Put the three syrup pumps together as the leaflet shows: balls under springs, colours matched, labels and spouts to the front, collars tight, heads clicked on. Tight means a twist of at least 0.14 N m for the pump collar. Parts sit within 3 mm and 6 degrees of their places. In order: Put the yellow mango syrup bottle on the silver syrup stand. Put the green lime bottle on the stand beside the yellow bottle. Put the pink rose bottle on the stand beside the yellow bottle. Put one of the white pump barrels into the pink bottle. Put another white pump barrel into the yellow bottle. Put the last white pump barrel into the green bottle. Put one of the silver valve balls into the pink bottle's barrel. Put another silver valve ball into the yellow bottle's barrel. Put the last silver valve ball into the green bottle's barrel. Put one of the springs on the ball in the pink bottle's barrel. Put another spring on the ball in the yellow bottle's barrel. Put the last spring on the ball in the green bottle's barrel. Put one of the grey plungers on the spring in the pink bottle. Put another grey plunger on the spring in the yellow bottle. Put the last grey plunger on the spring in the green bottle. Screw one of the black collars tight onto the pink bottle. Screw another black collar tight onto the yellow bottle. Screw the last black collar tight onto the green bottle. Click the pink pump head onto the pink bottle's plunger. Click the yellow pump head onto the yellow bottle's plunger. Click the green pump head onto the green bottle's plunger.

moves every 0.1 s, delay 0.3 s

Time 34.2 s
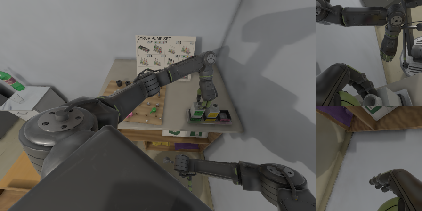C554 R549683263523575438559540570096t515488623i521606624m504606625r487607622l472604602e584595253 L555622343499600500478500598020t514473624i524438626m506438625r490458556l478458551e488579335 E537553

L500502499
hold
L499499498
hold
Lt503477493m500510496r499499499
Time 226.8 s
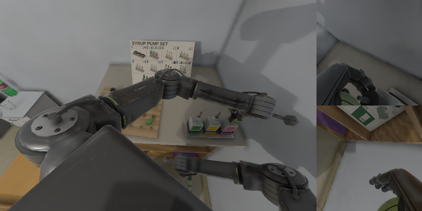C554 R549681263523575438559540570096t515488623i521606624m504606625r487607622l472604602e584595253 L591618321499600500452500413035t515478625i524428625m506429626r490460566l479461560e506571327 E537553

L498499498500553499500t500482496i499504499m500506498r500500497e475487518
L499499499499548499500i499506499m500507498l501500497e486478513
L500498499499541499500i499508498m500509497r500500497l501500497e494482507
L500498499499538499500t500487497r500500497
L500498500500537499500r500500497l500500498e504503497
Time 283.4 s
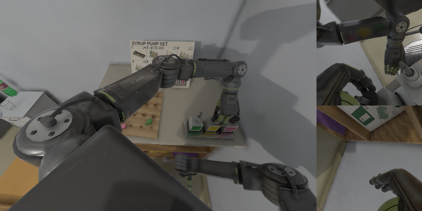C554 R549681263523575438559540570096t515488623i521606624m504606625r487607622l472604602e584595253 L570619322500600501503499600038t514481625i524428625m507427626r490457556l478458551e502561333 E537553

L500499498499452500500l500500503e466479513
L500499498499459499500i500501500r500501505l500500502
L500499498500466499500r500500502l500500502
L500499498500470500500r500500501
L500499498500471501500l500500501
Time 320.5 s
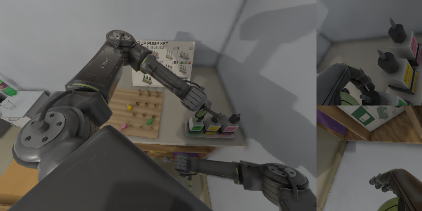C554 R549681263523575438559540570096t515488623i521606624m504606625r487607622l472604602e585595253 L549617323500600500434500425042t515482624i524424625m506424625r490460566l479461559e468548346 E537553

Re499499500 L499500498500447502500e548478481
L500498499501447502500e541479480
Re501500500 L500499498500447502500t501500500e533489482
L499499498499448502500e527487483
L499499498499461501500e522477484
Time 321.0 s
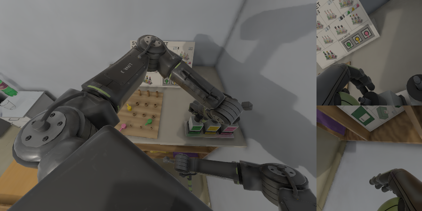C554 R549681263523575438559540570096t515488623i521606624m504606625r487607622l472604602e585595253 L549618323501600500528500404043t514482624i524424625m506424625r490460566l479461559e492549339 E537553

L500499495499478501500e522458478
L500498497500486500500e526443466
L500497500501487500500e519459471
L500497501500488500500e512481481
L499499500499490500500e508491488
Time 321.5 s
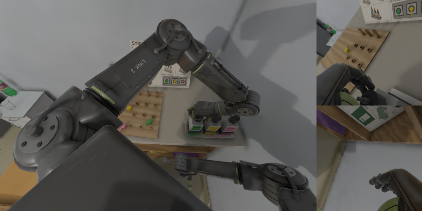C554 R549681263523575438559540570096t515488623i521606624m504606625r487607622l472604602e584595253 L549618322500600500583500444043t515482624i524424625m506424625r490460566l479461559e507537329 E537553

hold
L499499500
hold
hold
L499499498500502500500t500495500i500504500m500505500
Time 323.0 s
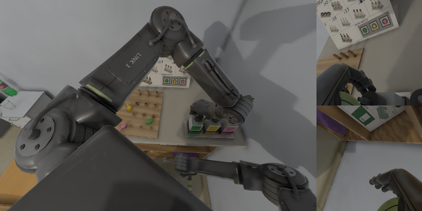C554 R549681263523575438559540570096t515488623i521606624m504606625r487607622l472604602e584595253 L549618323499600500536500407034t516479625i524430625m506430625r490460566l479461559e503531331 E537553

L500499498501555499500t499486497m500508497r500500497e458488513
L500499498500555499500l500500498
L500499498499555499500r500500497l500500498e456489508
L499499499499553499500e465484503
L500498499499550499500r500499497l500499498
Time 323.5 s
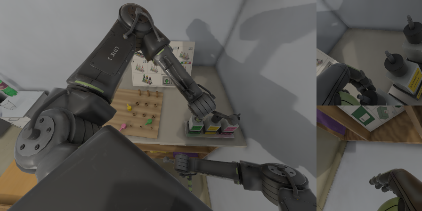C554 R549681263523575438559540570096t515488623i521606624m504606625r487607622l472604602e585595253 L549618323500600501439500421032t516477624i524430626m506430625r490460561l479460555e482532341 E537553

L501498499499536499500e497478493
L501498499500519499500
L500498499500510499500t499488497i500505498m500507498r500499498l500499499
L500498499500508499500t499490498i500504499m500506498
L500498499500508500500r500499499l500499499e508490495
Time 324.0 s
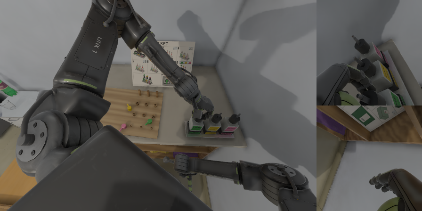C554 R549681263523575438559540570096t515488623i521606624m504606625r487607622l472604602e585595253 L549618322499600500400499492032t516477624i524430626m506430625r490459558l479460552e469523342 E537553

L501499499500509500500r500498499
L500499499499509500500e508491495
L500499498499508500500e505495497
L501498499501508499500e501501500
L501498500501508500500e496507504
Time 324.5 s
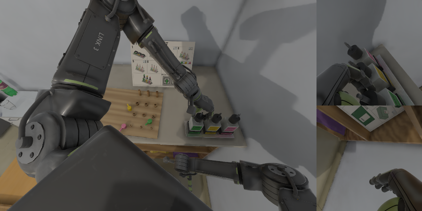C554 R549681263523575438559540570096t515488623i521606624m504606625r487607622l472604602e585595253 L549618323500600500400500509032t516477624i524430625m506430625r490457556l478458551e472518339 E537553

L500499498500509500500
L500499497500509499500
L499499498500512499500
L500498499501520500500e475552515
L499499499501527500500
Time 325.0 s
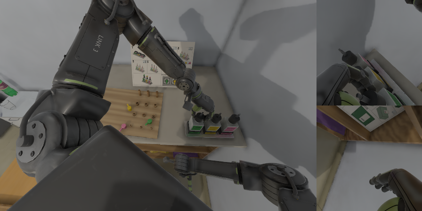C554 R549681263523575438559540570096t515488623i521606624m504606625r487607622l472604602e585595253 L549619323500600500403500524032t515478624i524430625m506430625r490457556l478458551e470521341 E537553

L499499500500530499500e492548506
L500498499500536499500
L500499499500543499500
L501499498500549499500e536517496
L500499498501553499500t500487497i499505499m500507498
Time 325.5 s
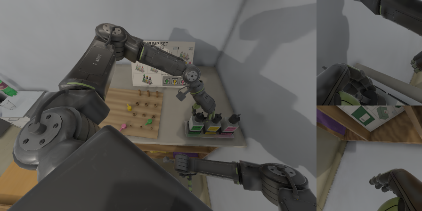C554 R549681263523575438559540570096t515488623i521606624m504606625r487607622l472604602e585595253 L549619322500600500419499558032t516478624i524430625m506430625r490457556l478458551e461544346 E537553

L500499498501555499500t500486497i499506499
L500500498501555500500t501485497m500508498e553503485
L500499499501553500500
L500499499501547500500
L500500499502540500500t500486497e533495485
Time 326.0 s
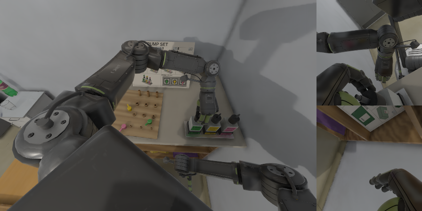C554 R549682263523575438559540570096t515488623i521606624m504606625r487607622l472604602e584595253 L549619322501600500496500600032t516477624i524430625m506430625r490457556l478458551e479555344 E537553

L500499499502533500500
L499498500502524500500t499488498i499505499m499507498
Lt499490498i500504499m500506498
L500499499501503500500
Lm500506498
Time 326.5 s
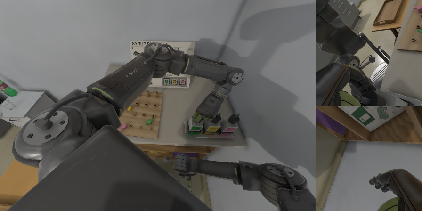C554 R549682263523575438559540570096t515488623i521606624m504606625r487607622l472604602e584595253 L549619322500600499574500568032t516477624i524430625m506430626r490457556l478458551e497554337 E537553

Li499504499
hold
Lt500494499i500502500m500503499
L499498500500498500500t500499500i501500500m500501500
L499498500500495500500t500502500i500498500m500498500
L499499499500490500500t500504500i500496500m500496500
L499499499500479500500t500504500i500495500m500495500
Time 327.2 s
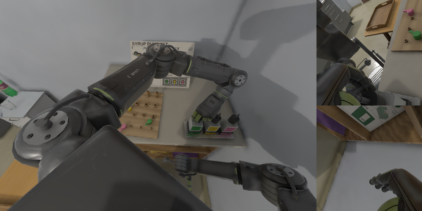C554 R549682263523575438559540570096t515488623i521606624m504606625r487607622l472604602e584595253 L549620322500600500577500563033t516477625i524429625m506430626r490457556l478458551e499553336 E537553

L499499499500462501500i500497500e476503512
L499498499500451501500r500501502l500500502
L499498500500448500500t499500500r500502506l500501503e458500517
L500498499500447500500r500502504l501503504
L500499499500447500500m500500499r500501507l501502505e453496512
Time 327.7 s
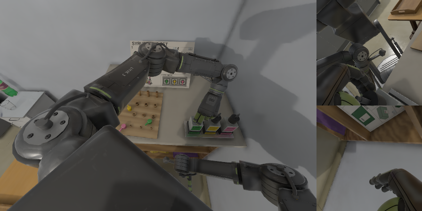C554 R549681263523575438559540570096t515488623i521606624m504606625r487607622l472604602e584595253 L549619322499600501543500591043t516482625i524425625m506424626r490457556l478458551e493554339 E537553

L500498499500447500500r500501505l500500503
L500498499500447500500r500501505l500500503e459486506
L500499498499452499500
L500498498500462499500l501501502e482475500
L501499498500469500500
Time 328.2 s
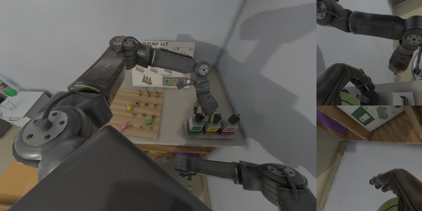C554 R549682263523575438559540570096t515488623i521606624m504606625r487607622l472604602e585595253 L549619323499600501456499590043t515482625i524425625m506424625r490459564l479461557e469552346 E537553

L501499498500472500500e503466496
L501498498500474500500
L500499498500477500500e506476496
L499500498499479501500e498499500
L499499498500480501500e491516504
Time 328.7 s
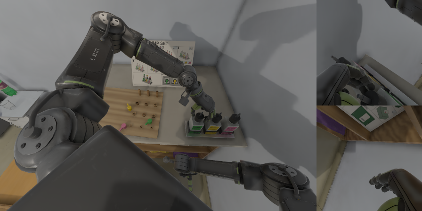C554 R549680263523575438559540570096t515488623i521606624m504606625r487607622l472604602e585595253 L549618323500600500408500539043t515482625i524425625m506424625r490460566l479461559e461537346 E537553

L499499499500479500500e488526505
L499499500501473500500e492534504
L500500501501463501500
L501499501501455500500
L501499499501451500500
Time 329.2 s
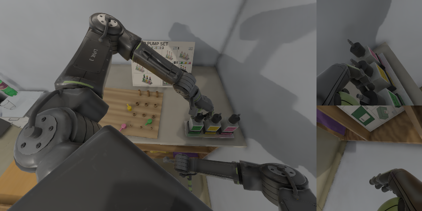C554 R549681263523575438559540570096t515488623i521606624m504606625r487607622l472604602e585595253 L549619322500600500400500495043t515482625i524425625m506424625r490460566l479461559e460538346 E537553

L501500498500448501500e543512496
L500500499500447501500
L500499499501447501500
L499500498501447502500e548509486
L499500498500448502500e550490482
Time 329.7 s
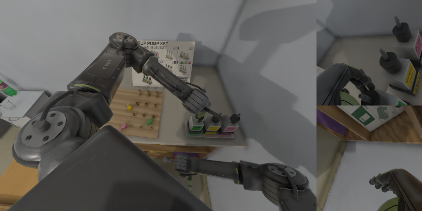C554 R549681263523575438559540570096t515488623i521606624m504606625r487607622l472604602e585595253 L549618323501600499441500419043t515482625i524425625m506424625r490460566l479461559e470550346 E537553

Re501501499 L500499498500448502500e546476481
L500498498500447502500e537486483
Re499499500 L500498498500447502500e530488483
L499500498499452502500e526480483
L500499498500468501500e520471484
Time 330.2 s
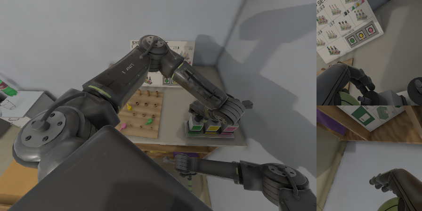C554 R549681263523575438559540570096t515488623i521606624m504606625r487607622l472604602e585595253 L549618323501600500525500403043t515482625i524425625m506424625r490460566l479461559e494549339 E537553

L500499495499483501500e524452474
L499499497499488500500e525445466
L500496501501488499500e516466475
L500497501500488500500e510485484
L499499501499491500500e508493489
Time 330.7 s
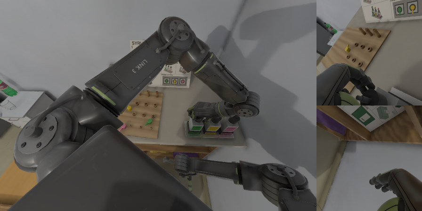C554 R549681263523575438559540570096t515488623i521606624m504606625r487607622l472604602e584595253 L549619322499600499582501443043t515482625i524425625m506424625r490460566l479461559e508535328 E537553

L499499501500496500500
L499499499
hold
hold
hold
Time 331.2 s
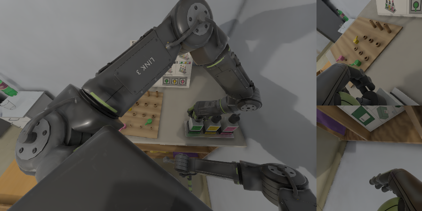C554 R549681263523575438559540570096t515488623i521606624m504606625r487607622l472604602e584595253 L549618323500600500591500459043t515482625i524425625m506424625r490460566l479461559e513524319 E537553

L499500499500502500500t500494500i500505500m500504500
L500500499500504500500e498504504
L500499499500507500500t500494500i500505500m500504500e496506507
L499499500500514500500t500499500i500506500m500504500e493507510
L498500500500531500500i499501500m500504501e486509517
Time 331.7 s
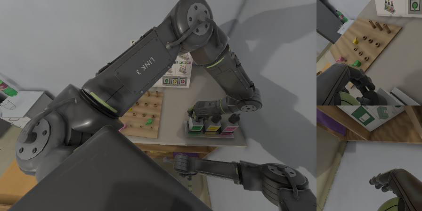C554 R549681263523575438559540570096t515488623i521606624m504606625r487607622l472604602e584595253 L549618323500600500590500457041t515481625i524425625m506425625r490460566l479461559e513524319 E537553

L498500500500546499500m500504500e477516526
L499500500500553499500t500492498i499502499m500500499e469521531
L500499500500554499500t500485497i500507499m500502499r500500498l500499498e465526531
L500499500500554498500t500479495i499510498m500505498r500500497l500500497e463516526
L500499500500554498500m500508498
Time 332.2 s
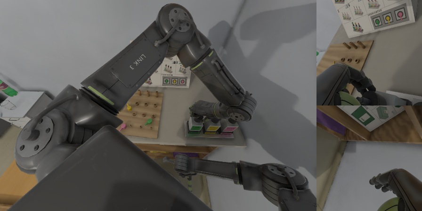C554 R549681263523575438559540570096t515488623i521606624m504606625r487607622l472604602e584595253 L549619323499600500554500416034t516479625i523429626m506431626r490460566l479461559e507529328 E537553

L499499498500555499500i499511497r500500497l501500498
L500499498500555499500m500509497r500500497l501499498e458488513
L500499498500555499500m500508497l501499498
L500499498500555499500r500500497l500500498e457488508
L500499499500553499500i498510498l500500498
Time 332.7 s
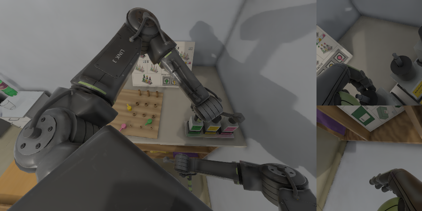C554 R549681263523575438559540570096t515488623i521606624m504606625r487607622l472604602e585595253 L549619323500600500456500410031t515476624i524430626m506430625r491460563l479461556e487534340 E537553

L500498499499550499500r499500497l500500498e483477496
L500498499499536498500
L501498499499519498500
L500498499499510500500t502482495r500499499l500499499
L500498499500508500500
